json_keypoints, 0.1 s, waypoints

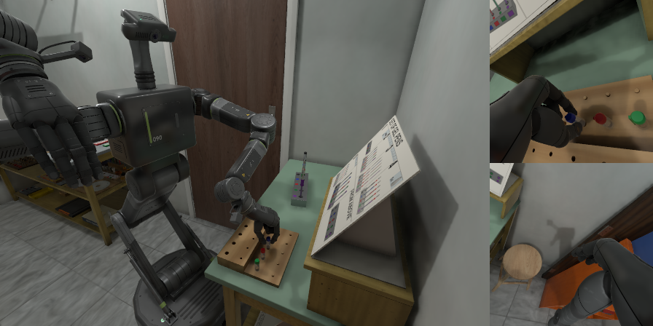R 371 -363 436, 0 0 -100, 100 0 0, 96, tips 15 -12 123, 21 106 124, 4 106 125, -13 107 122, -28 104 102. L 504 25 47, 5 5 -100, -78 -62 -7, 2, tips 15 -34 124, 16 -59 125, 6 -44 72, -10 -40 63, -21 -39 56. Base. Camera 797 -464 589, -56 72 -42, 79 61 -2
{"right": {"points": [371.0, -363.3, 555.6, 312.6, -363.0, 435.8, 428.6, -363.0, 435.4], "thumb": [14.9, -12.1, 123.1], "index": [21.1, 105.7, 124.2], "middle": [3.9, 106.3, 125.3], "ring": [-12.5, 106.7, 121.6], "little": [-28.2, 104.4, 102.2]}, "left": {"points": [498.1, 19.4, 167.1, 495.9, 18.2, 46.6, 513.1, 32.0, 48.2], "thumb": [15.0, -34.1, 124.2], "index": [15.8, -58.8, 125.2], "middle": [6.2, -43.6, 71.5], "ring": [-9.6, -40.1, 62.8], "little": [-20.9, -39.0, 56.5]}, "base": [0.0, 0.0, 0.000]}

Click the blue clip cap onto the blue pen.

{"right": {"points": [370.3, -362.4, 556.0, 312.0, -362.5, 436.1, 428.0, -362.5, 435.9]}, "left": {"points": [476.6, 77.8, 205.8, 475.6, 77.1, 85.4, 491.2, 89.5, 86.8], "thumb": [16.0, -42.7, 122.3], "index": [16.8, -52.3, 123.1], "middle": [6.2, -43.7, 67.5], "ring": [-9.6, -40.1, 58.9], "little": [-20.0, -39.7, 54.2]}, "base": [0.6, 0.1, 0.000]}
